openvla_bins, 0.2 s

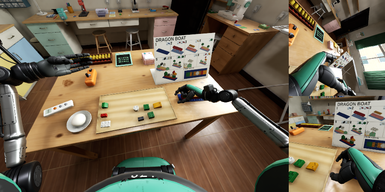R 196 9 560, -61 51 60, -12 -81 57, 25, tips 16 19 125, 15 75 125, 6 43 74, -10 41 64, -21 39 58. L -255 -147 380, 99 -10 -8, -2 51 -86, 96, tips 15 12 123, 21 -106 124, 4 -106 125, -13 -107 122, -28 -104 102. Base. Head -2 44. Camera 512, 0 -61 -79

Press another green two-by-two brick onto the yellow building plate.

100 143 118 125 125 121 68 128 128 128 128 128 128 128 128 128 128 128 129 128 128 128 128 128 128 128 128 128 255 128 128 128 128 128 128 128 128 128 128 128 128 128 128 128 128 128 128 128 128
